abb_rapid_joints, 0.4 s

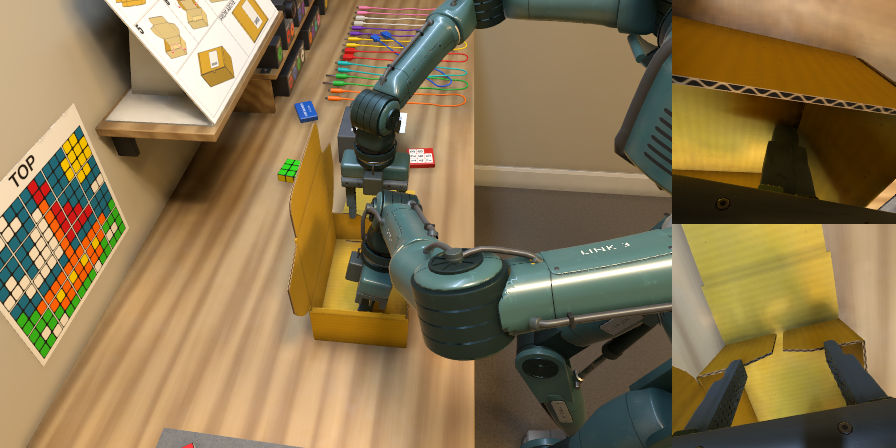R joints 81 29 -101 88 82 -75 -29, 483 -115 863, 1 0 -100, -100 -1 -1, 73. L joints 80 15 -113 86 65 -71 82, 483 70 803, 23 17 -96, -3 99 17, 0. Torso joints 422. Base. Camera 379 624 1553, 17 -70 -69, -98 -18 -6
T_ROB_R: MoveAbsJ [81.4,28.5,-101.0,88.3,82.3,-74.6,-28.8], vmax, fine, tool0;
T_ROB_R: g_MoveTo 72.6;
T_ROB_L: MoveAbsJ [79.8,14.7,-112.8,85.9,64.7,-71.3,82.2], vmax, fine, tool0;
T_ROB_L: g_MoveTo 0.0;
Set_torso [421.8];
Set_base [0.0,0.0,0.0];

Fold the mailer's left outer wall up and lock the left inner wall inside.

T_ROB_R: MoveAbsJ [80.8,28.1,-101.2,87.4,82.3,-74.2,-29.3], vmax, fine, tool0;
T_ROB_R: g_MoveTo 72.9;
T_ROB_L: MoveAbsJ [79.3,15.4,-114.7,85.2,64.2,-68.7,82.4], vmax, fine, tool0;
Set_torso [420.3];
